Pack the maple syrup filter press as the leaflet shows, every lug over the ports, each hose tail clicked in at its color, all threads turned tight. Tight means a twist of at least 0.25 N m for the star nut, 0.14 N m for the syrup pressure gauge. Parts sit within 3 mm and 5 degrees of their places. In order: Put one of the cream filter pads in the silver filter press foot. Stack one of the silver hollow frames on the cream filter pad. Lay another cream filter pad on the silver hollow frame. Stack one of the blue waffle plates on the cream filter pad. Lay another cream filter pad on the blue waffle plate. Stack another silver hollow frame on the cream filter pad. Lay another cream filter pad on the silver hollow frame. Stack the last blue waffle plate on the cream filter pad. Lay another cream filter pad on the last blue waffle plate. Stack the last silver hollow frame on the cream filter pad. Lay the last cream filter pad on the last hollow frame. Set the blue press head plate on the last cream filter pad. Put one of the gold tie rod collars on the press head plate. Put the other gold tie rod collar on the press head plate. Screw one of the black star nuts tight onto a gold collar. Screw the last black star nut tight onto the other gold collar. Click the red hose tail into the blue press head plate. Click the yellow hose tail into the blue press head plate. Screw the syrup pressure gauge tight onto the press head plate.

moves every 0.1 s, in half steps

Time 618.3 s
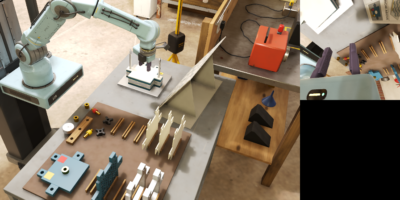C542 R507691514505599511566505425042e427615511

R491502380515530486500e467508436
R490502379513532483500e464512438
R489502380512532481500e463514441
R490502379511532479500e463514441
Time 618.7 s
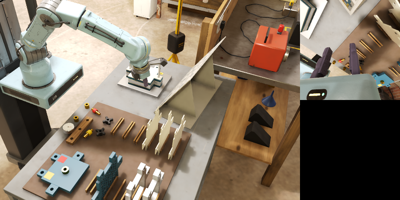C542 R505691487521596518547507412042e419617497

R490502381508532479500e463514445
R488502383505532478500e463518448
R488502397502528480500
R490504405500526481500
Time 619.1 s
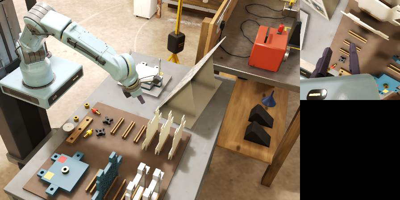C542 R503692461539591515526505404042e412621486

R491504399501528478500
R488504383499532475500
R487506374496534474500e468532452
R490506374496536474500e471538450
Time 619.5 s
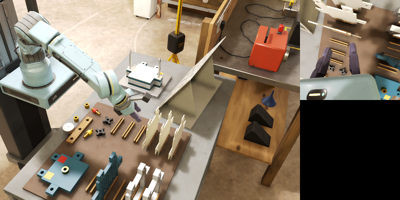C542 R501693437557582503503501400042e406626477

R491508372496536474500
R491508372495536473500
R491510376493536474500
R491510380491534475500
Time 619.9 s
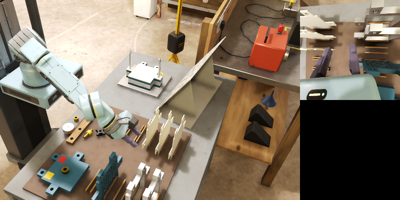C542 R498695408570569483476500403042e402636468

R493508401492528479500
R496506429493520485500
R499500465497512492500
R501500490
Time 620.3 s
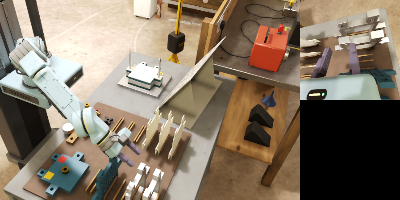C542 R497696392573560469460500408042e403644463

hold
hold
hold
hold
R516520495
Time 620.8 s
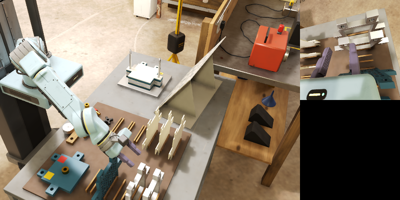C542 R498696392573560468460500408042e403644463

R530538491
R533540489
R526528489
R516522492
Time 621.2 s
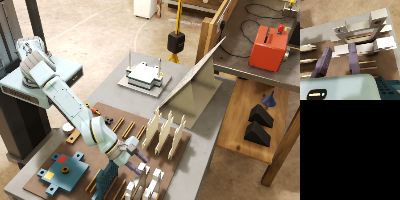C542 R504704390573560469460500408042e410653462

R510520496
hold
R502504499
hold
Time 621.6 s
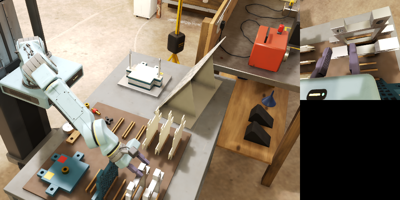C542 R505706389573560468460500408042e411655461

hold
R500504500500500500460
R500504500500500500460
R500504500501500502460
R500504500501500502465
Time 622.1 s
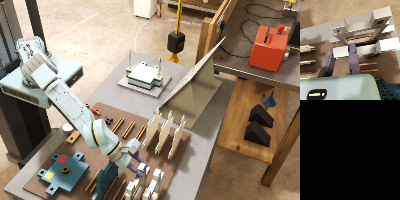C542 R505706389573560468460500408028e411656461

hold
hold
R500498500
R500476500
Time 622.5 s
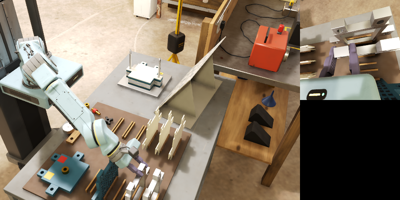C542 R505706389573560469460500408027e411655461

R499448506
R497424530498494504500e489444521
R495418560496488512500e482420532
R495416583496484517500e485408544
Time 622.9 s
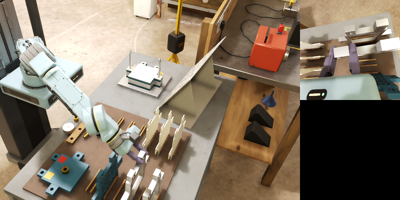C542 R504692396572563471464498407027e409644466

R499420600496480517500e490406556
R502430609496476519500e494416558
R504440613496472524500
R509452617497470525500
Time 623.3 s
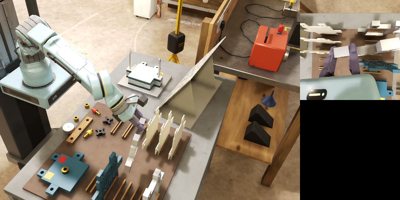C542 R505677419566573482482492402027e408626478

R511464620495470526500
R515476627495466529500
R517486626496464531500
R517494626496464531500
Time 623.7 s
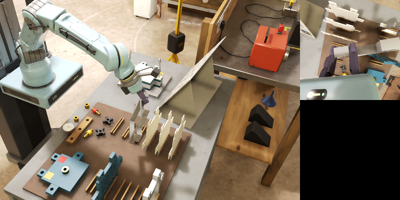C542 R507672446552586494509488401027e412617491

R517498626494464532500e530484548
R515500627494464532500
R513500626491466531500
R509500628490468532500
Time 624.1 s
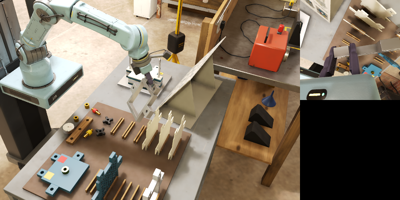C542 R511672473531595501537489408027e419613503

R506500626488470533500
R503502623487472532500
R499500623484472531500e535498563
R497502624481474530500e536502565
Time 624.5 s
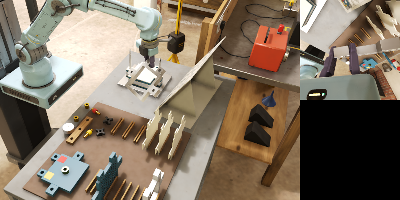C542 R511673501507600496558492419027e427612517

R496504623481476530500
R495508624480476529500
R493512622479476527500
R493516622479476527500
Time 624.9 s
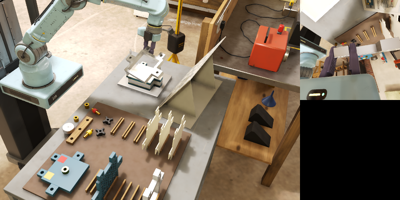C542 R510675527488597481573496432027e435614532

R492520620478476525500
R492526616476478522500
R489532615475478520500
R488538613476478518500e529534581
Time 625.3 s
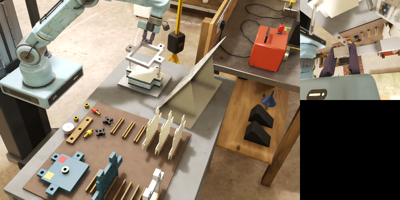C542 R508681553476589462584499446027e442619551

R488538606478478514500
R488532587481482512500
R491524565484488508500
R496512531490494504500
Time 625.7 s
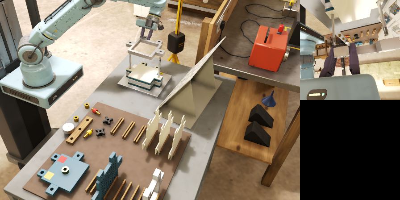C542 R505688573475581446591500458027e446626566

hold
hold
hold
R499514503
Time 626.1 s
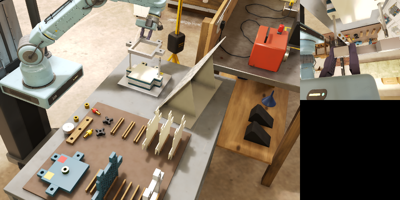C542 R505689574475580446591500458027e446627567

R499530503499498498500
R499526503
R498512501500500500500
R500508500
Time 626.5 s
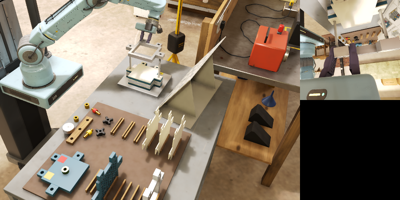C542 R505694574476581446591500459027e448628566

R499508498
R498510501
R500508500
hold
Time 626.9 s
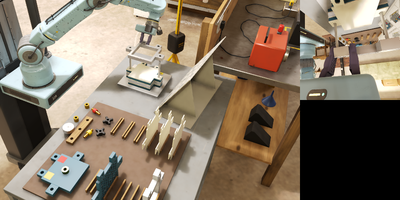C542 R505696574476581447591500459027e448629566

hold
R500498500
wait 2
R500506500
R500516500
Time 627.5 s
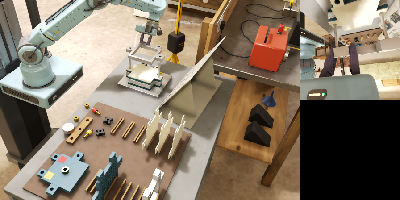C542 R505697574476581447591500459027e449629566

R498530501
R498544501499498498500
R500562500501498497500e519524486
R500574500502498499500e524530485
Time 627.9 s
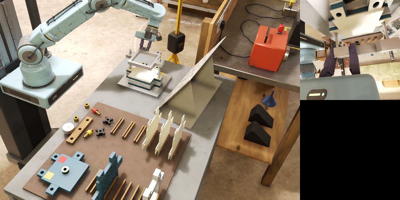C542 R505707574477581447591499459027e452633565

R500568500e519528493
R498554501500498500500e515524498
R500540500e511520498
R500526500e506512501
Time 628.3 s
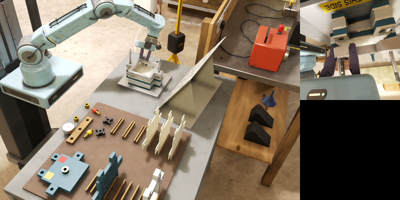C542 R505720574477582448591500459027e456639563

R500512500499498498500e502504503
R500502500e499500503
Re498498501
hold
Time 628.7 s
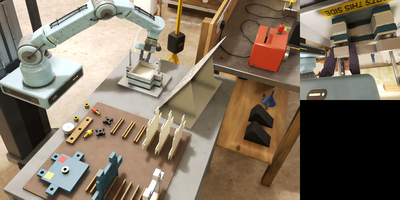C542 R505722574477583448591499458027e456640563

R500500500500498500514
hold
hold
hold
